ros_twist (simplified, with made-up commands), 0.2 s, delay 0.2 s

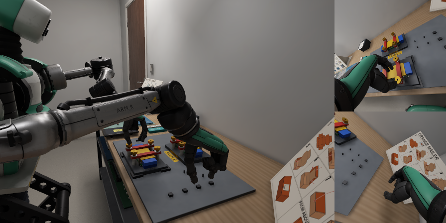R 464 -361 146, 2 0 -100, 100 1 2, 17, tips 15 24 124, 15 69 126, 6 44 74, -10 40 66, -21 39 60. L 393 -26 127, 2 0 -100, -95 -30 -2, 35, tips 15 -22 124, 23 -72 125, 6 -72 125, -10 -40 65, -22 -39 59. Base. Camera 212 -714 400, 40 89 -23, 91 -41 1

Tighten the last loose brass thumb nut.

right_twist: {linear: {x: 0.000, y: 0.000, z: 0.000}, angular: {x: 0.00, y: 0.00, z: 0.00}}
right_gripper: {position: 0.017}
right_thumb: {thumb_x: 0.000, thumb_y: 0.000, thumb_z: 0.000}
right_index: {index_x: 0.000, index_y: 0.000, index_z: 0.000}
right_middle: {middle_x: 0.000, middle_y: 0.000, middle_z: 0.000}
right_ring: {ring_x: 0.000, ring_y: 0.000, ring_z: 0.000}
right_little: {little_x: 0.000, little_y: 0.000, little_z: 0.000}
left_twist: {linear: {x: -0.003, y: 0.003, z: -0.008}, angular: {x: -0.01, y: 0.02, z: 0.01}}
left_gripper: {position: 0.035}
left_thumb: {thumb_x: 0.000, thumb_y: 0.000, thumb_z: 0.000}
left_index: {index_x: 0.000, index_y: 0.000, index_z: 0.000}
left_middle: {middle_x: 0.000, middle_y: 0.000, middle_z: 0.000}
left_ring: {ring_x: 0.000, ring_y: 0.000, ring_z: 0.000}
left_little: {little_x: 0.000, little_y: 0.000, little_z: 0.000}
cmd_vel: {linear: {x: 0.000, y: 0.000}, angular: {z: 0.00}}
